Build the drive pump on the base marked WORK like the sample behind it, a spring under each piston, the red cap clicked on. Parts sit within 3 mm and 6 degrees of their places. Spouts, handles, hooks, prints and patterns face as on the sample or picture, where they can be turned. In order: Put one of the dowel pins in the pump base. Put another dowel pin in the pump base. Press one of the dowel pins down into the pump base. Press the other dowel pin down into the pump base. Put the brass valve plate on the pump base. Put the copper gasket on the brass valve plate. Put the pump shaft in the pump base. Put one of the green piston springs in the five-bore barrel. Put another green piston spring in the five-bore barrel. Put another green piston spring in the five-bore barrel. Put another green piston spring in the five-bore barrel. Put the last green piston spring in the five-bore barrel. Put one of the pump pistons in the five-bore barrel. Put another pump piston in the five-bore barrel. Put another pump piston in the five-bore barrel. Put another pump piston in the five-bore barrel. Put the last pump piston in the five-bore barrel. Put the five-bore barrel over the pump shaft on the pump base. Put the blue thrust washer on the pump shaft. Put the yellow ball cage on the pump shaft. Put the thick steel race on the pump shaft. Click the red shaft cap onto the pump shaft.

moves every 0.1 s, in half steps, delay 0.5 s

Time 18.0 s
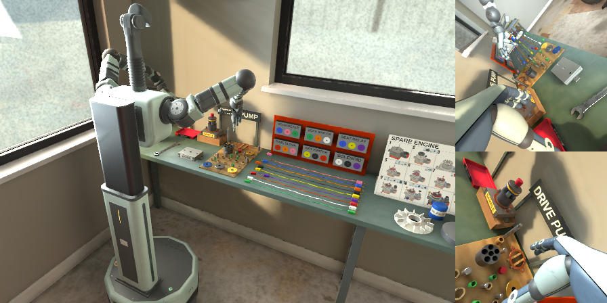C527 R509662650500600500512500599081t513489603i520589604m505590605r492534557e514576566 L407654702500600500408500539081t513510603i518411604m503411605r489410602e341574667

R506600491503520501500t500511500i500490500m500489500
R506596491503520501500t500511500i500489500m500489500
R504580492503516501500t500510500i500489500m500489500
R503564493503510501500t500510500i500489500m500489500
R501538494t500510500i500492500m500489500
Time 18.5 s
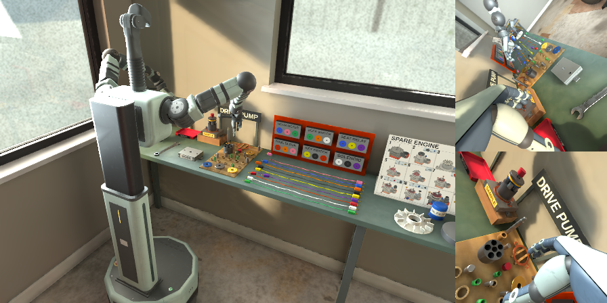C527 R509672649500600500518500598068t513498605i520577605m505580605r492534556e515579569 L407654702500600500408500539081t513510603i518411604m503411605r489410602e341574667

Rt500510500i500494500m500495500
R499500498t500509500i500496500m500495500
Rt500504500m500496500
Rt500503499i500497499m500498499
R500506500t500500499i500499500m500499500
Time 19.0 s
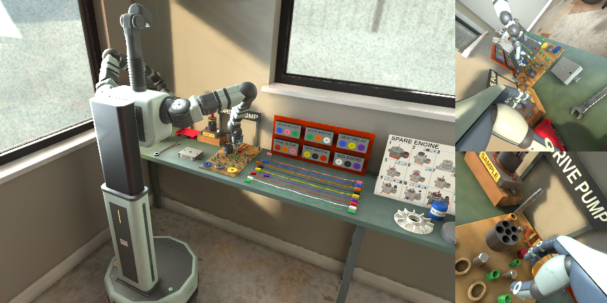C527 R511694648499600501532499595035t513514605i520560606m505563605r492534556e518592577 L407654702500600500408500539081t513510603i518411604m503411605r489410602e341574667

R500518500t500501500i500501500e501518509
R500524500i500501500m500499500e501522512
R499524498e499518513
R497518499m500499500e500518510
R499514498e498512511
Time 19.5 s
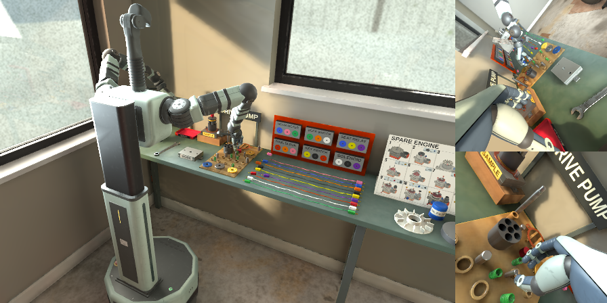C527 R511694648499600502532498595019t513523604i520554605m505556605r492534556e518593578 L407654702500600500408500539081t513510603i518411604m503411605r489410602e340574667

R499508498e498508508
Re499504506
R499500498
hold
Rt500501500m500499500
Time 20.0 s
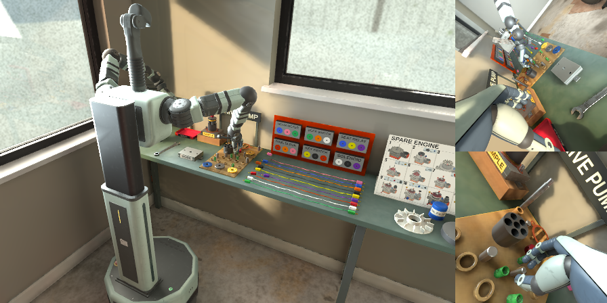C527 R511700648500600502532499595019t513524605i520555605m505555605r492534556e518597580 L407654702500600500408500539081t513510603i518411604m503411605r489410602e341574667

Rt500505500i500496500m500496500
Rt500505500m500495500
Rt500505500i500495500m500495500
Rt500505500i500495500m500495500
Rt500505500i500495500m500495500
Rt500505500i500495500m500495500
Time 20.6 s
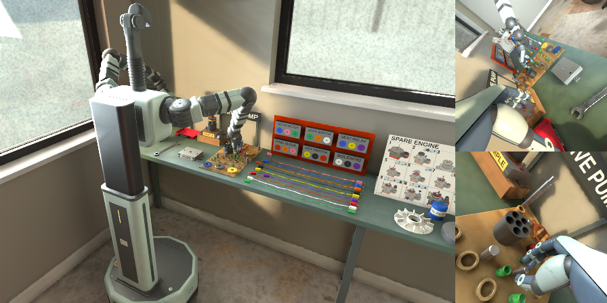C527 R511701648500600502532499595018t513524605i520555605m505554605r492534556e518598581 L407654702500600500408500539081t513510603i518411604m503411605r489410602e341574667

Rt499500500i500495500
Rt500505498i500498499m500498499
Rt501510496i499498498m500497497r500500498
R499498498m500498498
R497480499i499497499m500496498r500500497
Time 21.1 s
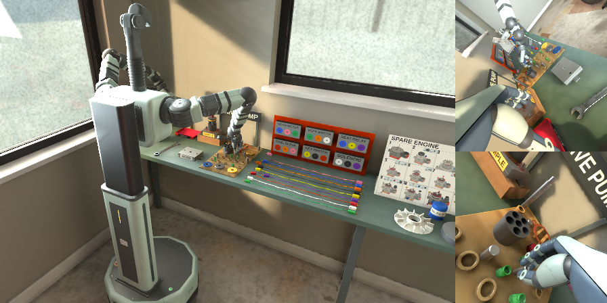C527 R511701648500600502532499595004t513531605i520548606m505547606r492534556e518598581 L407654702500600500408500539081t513510603i518411604m503411605r489410602e341574667

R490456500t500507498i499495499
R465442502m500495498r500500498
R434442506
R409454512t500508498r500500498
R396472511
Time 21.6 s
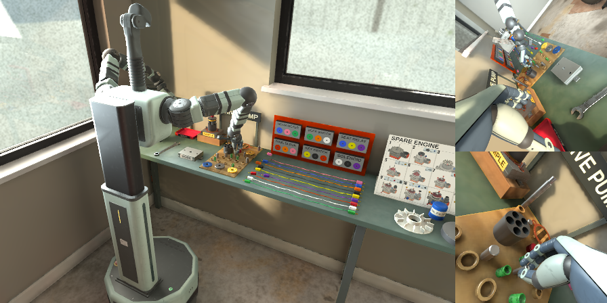C527 R511701648500600502532499595001t513533604i520547605m505547605r492534554e518598581 L407654702500600500408500539081t513510603i518411604m503411605r489410602e341574667

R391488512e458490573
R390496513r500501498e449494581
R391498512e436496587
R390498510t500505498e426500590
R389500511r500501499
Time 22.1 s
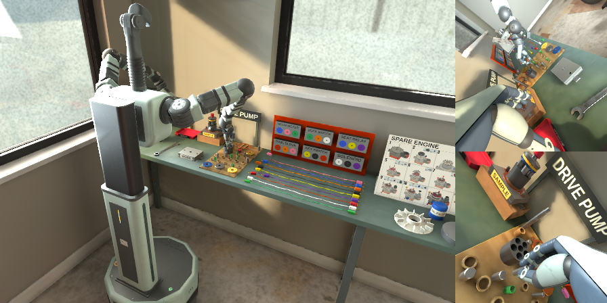C527 R497688650499600502532498595002t513532605i520546605m506546605r492534551e515589583 L407654702500600500408500539081t513510603i518411604m503411605r489410602e341574667

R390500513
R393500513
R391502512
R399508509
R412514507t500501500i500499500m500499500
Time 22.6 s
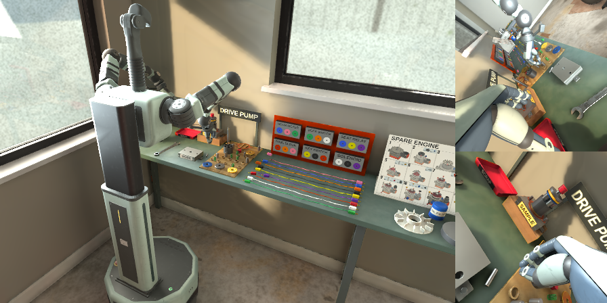C527 R468688653499600501531499595000t513537604i520544605m505544604r492535549e500587603 L407654702500600500408500539081t513510603i518411604m503411605r489410602e341574667

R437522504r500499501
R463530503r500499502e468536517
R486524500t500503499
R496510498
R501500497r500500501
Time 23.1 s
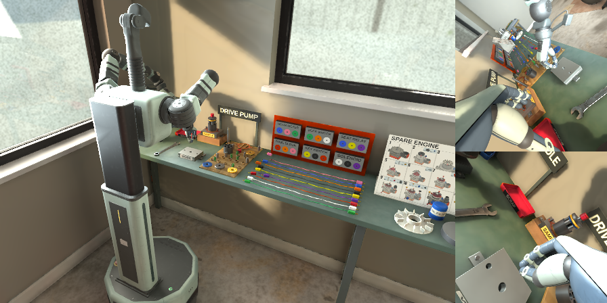C527 R441689657499600501532500595000t513537603i520544605m505544604r492536548e475589621 L406654702500600500408500539081t513510603i518411604m503411605r489410602e341574667

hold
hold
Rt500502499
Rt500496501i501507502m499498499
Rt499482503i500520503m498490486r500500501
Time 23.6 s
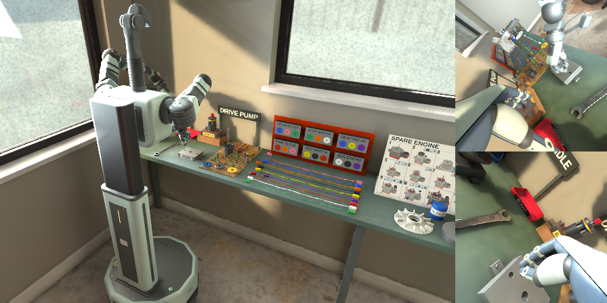C527 R434694658499600501532500595000t513536604i520544605m506544605r492535550e465595626 L407654702500600500408500539081t513510603i518411604m503411605r489410602e341574667

Rt498465502i496533501m499489472r500499503
Rt500462499i494534498m500496464r500499504
Rt501472497i495525496m501503473r500499504
Rt501483496i496513496m501504487r500500502
Rt500492498m501502496
Ri498502499
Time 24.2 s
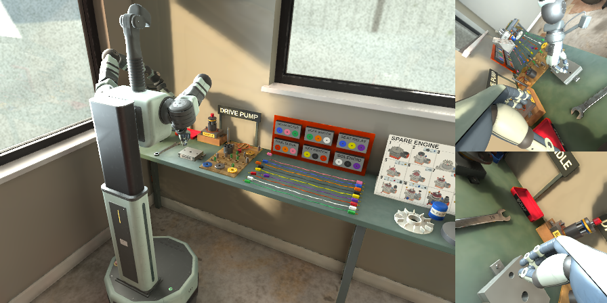C527 R434694658499600501532500595003t513531605i521552607m505540601r492535551e465595626 L407654702500600500408500539081t513510603i518411604m503411605r489410602e341574667

hold
hold
R512482497499492506500t500502501i500497501
R525470495498484511500t500505502i500493501
R540474494497478517500t500508501i500491500
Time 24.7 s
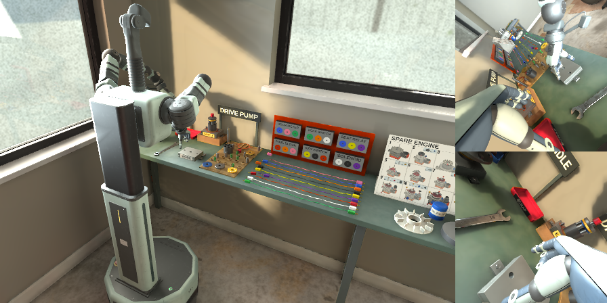C527 R434694658499600501532500595058t513491603i514586605m505536563r492534555e465595626 L407654702500600500408500539081t513510603i518411604m503411605r489410602e341574667

R544490494496472522500t500510501i500490500
R543500495495468525500t500511500i500490500
R540504494497468524500t500511500i500490500
R537506497497468524500t500510500i500489500
R535508498497466524500t500510500i500490500
R535508498497466524500t500509500i500490500
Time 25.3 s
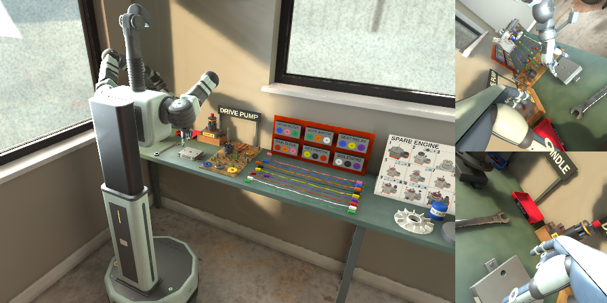C527 R438690657493600499523503597051t513494605i513579606m506537563r492534555e478591620 L406654702500600500408500539081t513510603i518411604m503411605r489410602e341574667

R537508497497468524500t500508500i500495500
R534510496497468524500t500509500i500496500
R533510499497468524500t500502499i500495499m500500499
R535512498496468522500t501505499i501491498m500500497r500500498
R535514498494468523500t500502500i499500500m499500500r500500501
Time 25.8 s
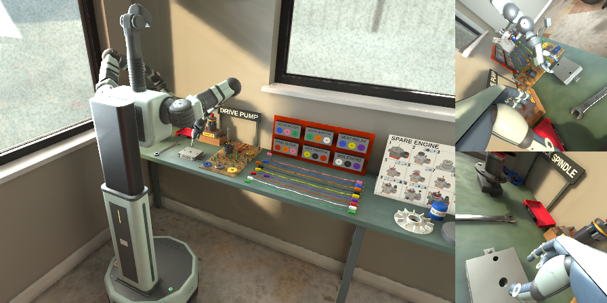C527 R448691657473596491493507600027t513510605i513563606m506537563r492534555e503595604 L407654702500600500408500539081t513510603i518411604m503411605r489410602e340574667

R535518498495468525500i499500500m500500501r500500501
R535522498496470522500t500505499i500497499m500500499r500500499
R531528496496474519500t500501500i500502500m500500501r500501500
R524532496497482514500m500500501r500500501
R512522497498490508500r500500501
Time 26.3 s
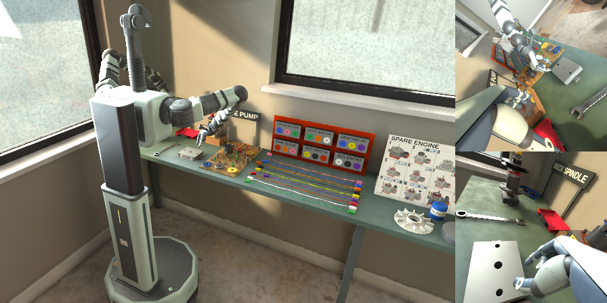C527 R457694656459589479464505593013t513520604i513553605m506537561r492534555e509602598 L407654702500600500408500539081t513510603i518411604m503411605r489410602e340574667

hold
hold
hold
R499516496
R498532494
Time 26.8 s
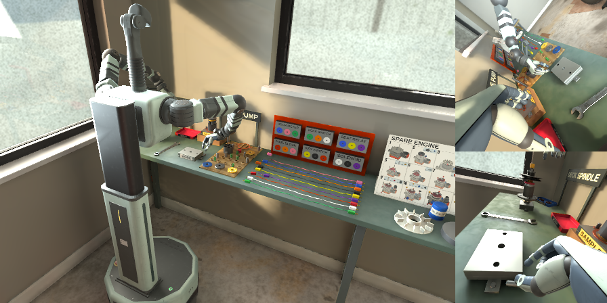C527 R466700656451580465442500581010t513523604i513554605m505537562r492534555e507614601 L407654702500600500408500539081t513510603i518411604m503411605r489410602e340574667

R498536494
R499526496
R502514496
R505504494
R507498493502502499500
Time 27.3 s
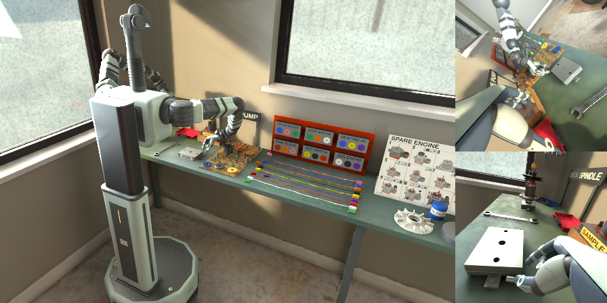C527 R466702655450579464440499580011t513522604i513556605m505537563r492534556e507617601 L407654702500600500408500539081t513510603i518411604m503411605r489410602e340574666

R507498493500504500500
R507498493500508500500
R506500491500510500500
R508498490500510500500
R505498489500508500500
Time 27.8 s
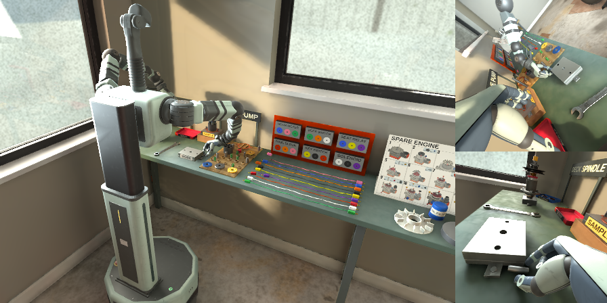C527 R466708655450579464440499580011t513522604i513556605m505537563r492534556e505622602 L407654702500600500408500539081t513510603i518411604m503411605r489410602e340574667

R505498489502510499500
R505498489500510500500
R506498491500510500500
R506500491500508500500
R503500491500508500500
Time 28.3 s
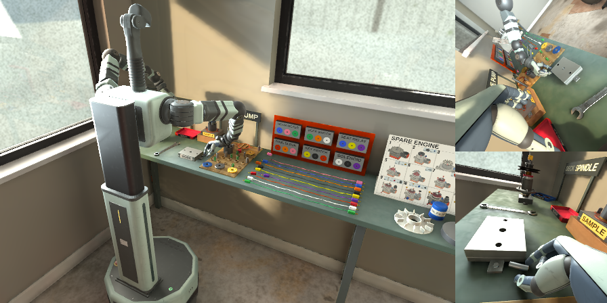C527 R468708653448579467446499584011t513523604i513556605m505537563r492534556e508621599 L407654702500600500408500539081t513510603i518411604m503411605r489410602e340574667

R502500492
R501498494
hold
hold
hold
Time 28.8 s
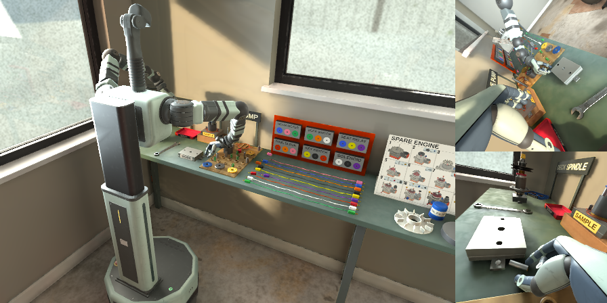C527 R470708651446579472453499588011t513523604i513556605m505537563r492534556e511620595 L407654702500600500408500539081t513510603i518411604m503411605r489410602e340574667

hold
R494500502499500503500t500503500i500498500
R489502505497498507500
R491500504t500508499i501494499m500500497r500500498
R497500502t500508498i501494498
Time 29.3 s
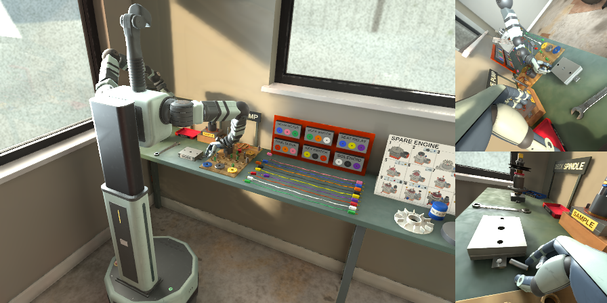C527 R470708650445579473455499589011t513523604i513556605m505537563r492534556e512619594 L407654702500600500408500539081t513510603i518411604m503411605r489410602e340574667

Ri501495498m500500497r500500497
Rt500504499i500497500m500500497
Rt500501500i500499501r500500498
Rt500499501i500501501m500500497r500500498
Rt499500500i500499500
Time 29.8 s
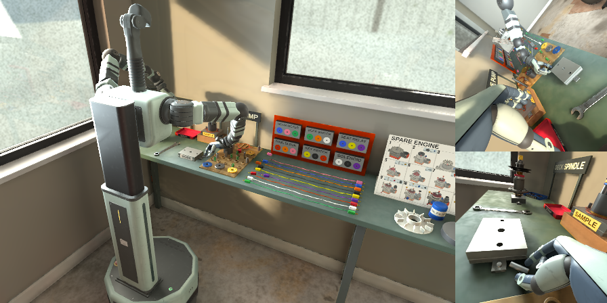C527 R469708651443577471454499589007t514526604i513553605m505537562r492534555e511621595 L407654702500600500408500539081t513510603i518411604m503411605r489410602e340574667

R501500497t500501500r500501499
Rm500500501
Rt499500500i499500500
Rm500500502r500500501
Ri500501500m500500502r500499502
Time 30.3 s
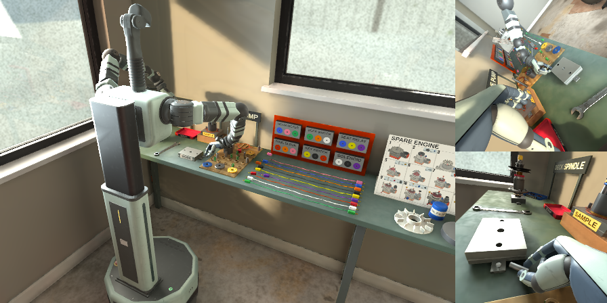C527 R469708652443577472454499589000t513531603i514550605m506537557r492534552e511621595 L407654702500600500408500539081t513510603i518411604m503411605r489410602e340574667

Rt500502500i500498500
Rr499500500
R501492497m500500499r500501499
R501478497t500502499i501497499
R499462498
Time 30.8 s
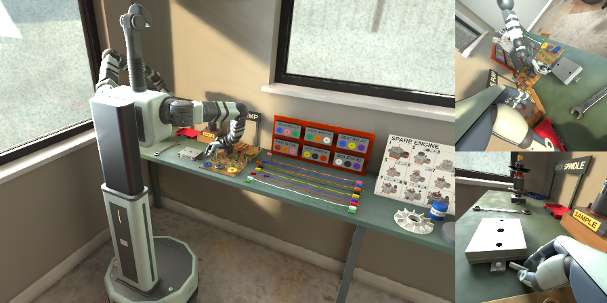C527 R469708651443577472454499589000t513531604i513550605m506537557r492535551e511621595 L407654702500600500408500539081t513510603i518411604m503411605r489410602e340574667

R497454499t500503499e511472488
R497456499i500498500
R499464498
R499476498
Rt500502500i500497499
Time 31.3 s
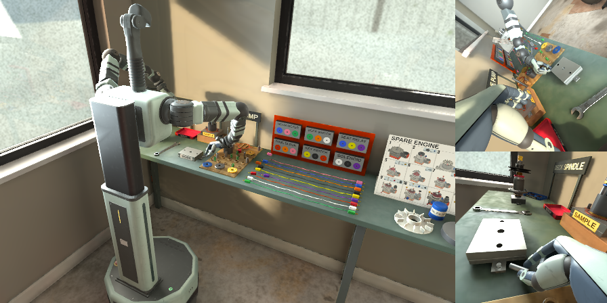C527 R469707651443577471454499589000t513531604i513549605m506537558r491535551e511620595 L407654702500600500408500539081t513510603i518411604m503411605r489410602e340574667

hold
hold
R498484497509498492500t500504499
R495470493515496483500
R493468493522496475500
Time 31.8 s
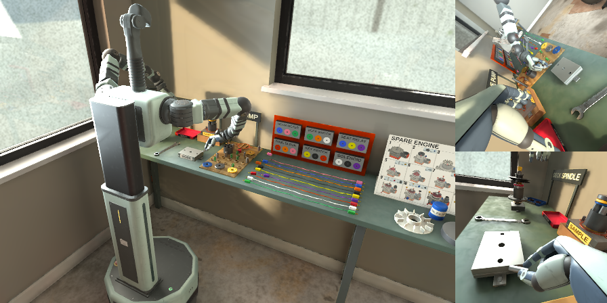C527 R469698651443577472454499589000t513532603i514549605m506537558r492535551e513613592 L407654702500600500408500539081t513510603i518411604m503411605r489410602e340574667

R487476492525494473500t501503499
R486482490525494473500
R486486490526494470500
R486490490526494470500
R483492490526494470500
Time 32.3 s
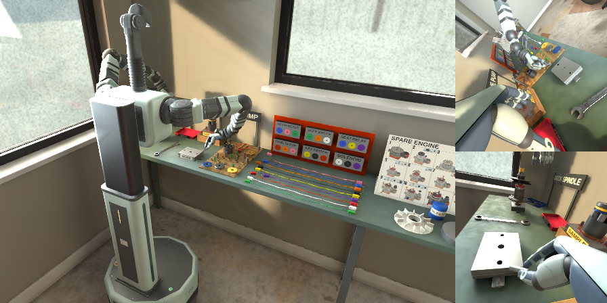C527 R469695651448581475453497588000t513532604i513549605m506537558r492535551e514609591 L407654702500600500408500539081t513510603i518411604m503411605r489410602e340574667

R482492488527494472500
R482494488527494472500
R483496490526494470500
R482498491524494471500e499504503
R483498490524492471500e501510502
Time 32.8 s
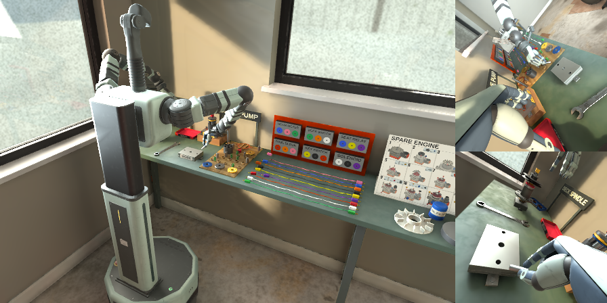C527 R466691650471596493447490584000t513532604i513549605m506537558r492535551e515598588 L407654702500600500408500539081t513510603i518411604m503411605r489410602e340574667

R482500488527492472500e498512508
R480500489527494472500e497516514
R480502489527494472500e499530513
R480502489527494472500
R479504488527494472500
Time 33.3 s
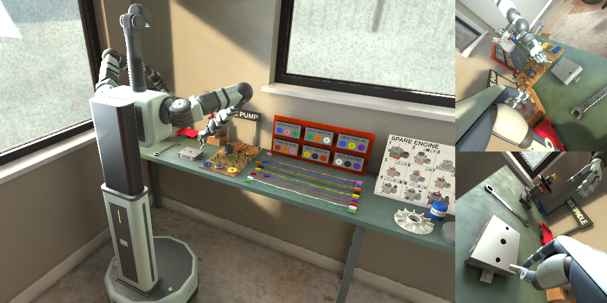C527 R462690649497599515440486579000t513532604i513549605m506537558r492535551e514595588 L407654702500600500408500539081t513510603i518411604m503411605r489410602e341574667

R477504487527494472500
R478508489525494473500
R482518488519496478500i500496499
R487524492511496488500t500504499i501495499m500500499r500500499
R492518496505498494500
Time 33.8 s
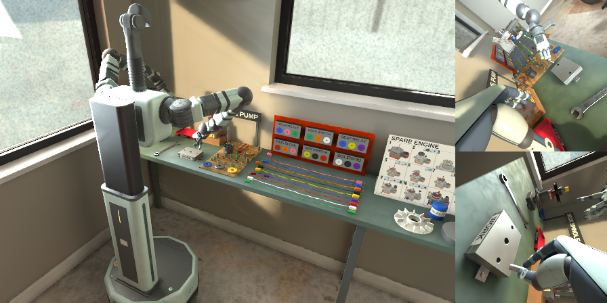C527 R458690647520590538432485572000t513532604i513549605m506537558r492535551e514602590 L407654702500600500408500539081t513510603i518411604m503411605r489410602e341574667

Rr500500499
Rt500505499m500500499
Rr500500499
R501498497502500499500i500495498
R499502498505500494500t501506498
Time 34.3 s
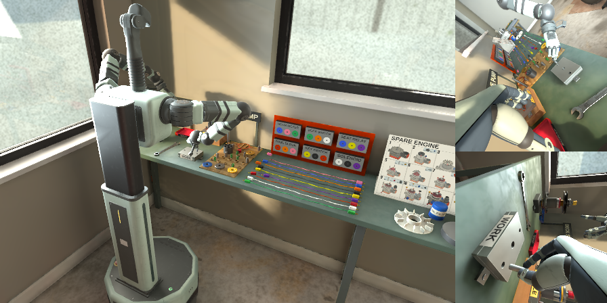C527 R454694645535577553427487567000t513532604i513548605m506537557r492535551e513620592 L407654702500600500408500539081t513510603i518411604m503411605r489410602e341574667

R497506499506500488500e484526516
R497508499505500489500m500500499
R499508498i501495498r500500499
R499508496i501494498
R499508496e496500508
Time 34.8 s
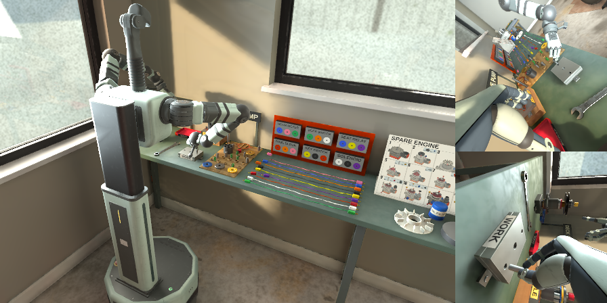C527 R454694645536576554427488567000t513533604i514548605m506537556r492535550e512622592 L407654702500600500408500539081t513510603i518411604m503411605r489410602e341574667

R499512496t501506498m500501499
R499514498
R501512497t500505498i501495498r500501499
Rt500505498i501495498m500500499
Rt499497501i499503501m499499508r500499507
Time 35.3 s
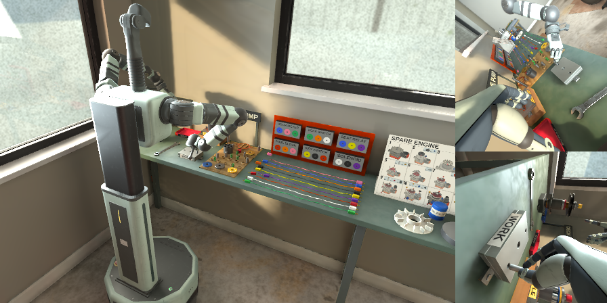C527 R454696645541572556426490567000t513533604i514547605m506537555r492535549e510627594 L407654702500600500408500539081t513510603i518411604m503411605r489410602e341574667

Rt499500501i499500501r500498508
Ri500499501
Rt500503501i501497501
Rt500502500i500496500
Rt501505498i501494498r500500499
